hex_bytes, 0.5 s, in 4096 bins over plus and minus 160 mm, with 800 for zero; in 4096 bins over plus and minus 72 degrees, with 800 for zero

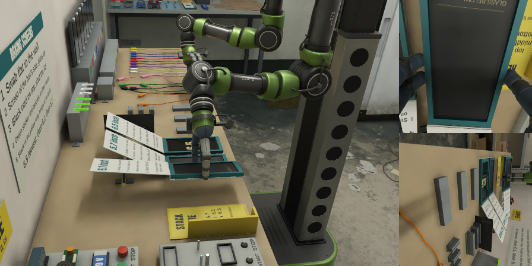R 5 557 1420, 22 45 -86, 11 -89 -44, 126, tips 0 -86 139, 12 84 140, -12 85 140. L 34 580 832, 4 97 -25, 14 -25 -96, 86, tips 0 52 146, 12 -51 147, -12 -51 147. Base. Camera 1463, 2 50 87, 100 -5 0

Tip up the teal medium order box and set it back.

8008008008008008000008008008008008008008008008007FD7A99E89147FA7FE6EB800800800800800800800800800800800800
